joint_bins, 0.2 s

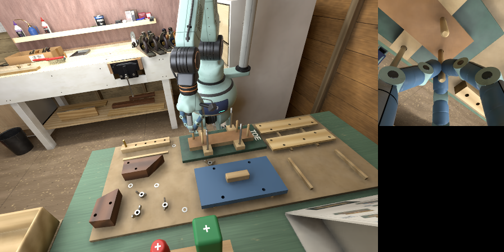R joints 23 17 116 4 38 49, 385 -171 103, 2 -2 -100, 26 -97 2, 3, tips 0 -8 146, 8 5 146, -10 5 146. Torso joints 285. Base. Camera 917 -214 522, -79 5 -61, 14 98 -11

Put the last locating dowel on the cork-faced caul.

128 131 129 128 124 128 0 128 128 128 128 128 128 128 128 128 128 128 128 128
